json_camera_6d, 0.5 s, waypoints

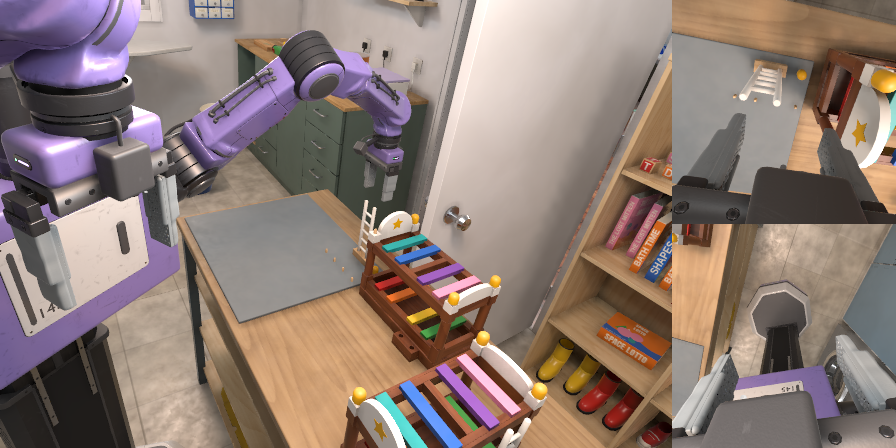R -191 29 382, -10 84 54, -49 43 -76, 94. L 109 -91 1145, -9 84 53, 51 50 -70, 70. Base. Camera 793, 10 -84 -54
{"right": {"position": [-0.191, 0.029, 0.382], "rotation": [0.865, 0.338, -0.371, -0.493, 0.431, -0.755], "gripper": 0.094}, "left": {"position": [0.109, -0.091, 1.145], "rotation": [0.856, -0.203, 0.475, 0.508, 0.499, -0.702], "gripper": 0.070}, "base": [0.000, 0.000, 0.000]}

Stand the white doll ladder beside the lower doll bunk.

{"right": {"position": [-0.191, 0.030, 0.382], "rotation": [0.865, 0.339, -0.370, -0.493, 0.431, -0.756], "gripper": 0.094}, "left": {"position": [0.096, -0.079, 1.188], "rotation": [0.849, -0.215, 0.483, 0.520, 0.499, -0.693], "gripper": 0.070}, "base": [0.000, 0.000, 0.000]}
